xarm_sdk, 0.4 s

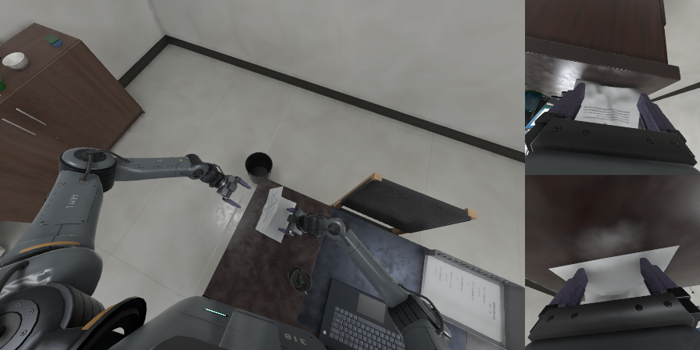R 345 -69 778, 8 47 -88, -98 18 0, 94. L 392 159 835, -13 -70 -71, 98 -18 0, 94. Base. Head 15 69. Camera 214 14 1657, 35 9 -93, 26 -97 0
right.set_servo_cartesian([344.5, -69.3, 778.2, 180.0, 28.2, -100.4])
right.set_gripper_position(850)
left.set_servo_cartesian([392.1, 159.0, 834.6, 179.9, 45.2, 79.6])
left.set_gripper_position(847)
base.move(0.0, 0.0, 0.0)
head.move(14.9, 68.8)

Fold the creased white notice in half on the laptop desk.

right.set_servo_cartesian([344.3, -71.0, 778.0, 179.9, 32.7, -100.4])
left.set_servo_cartesian([388.7, 137.5, 833.1, 179.9, 45.1, 80.1])
left.set_gripper_position(766)
head.move(15.0, 68.8)
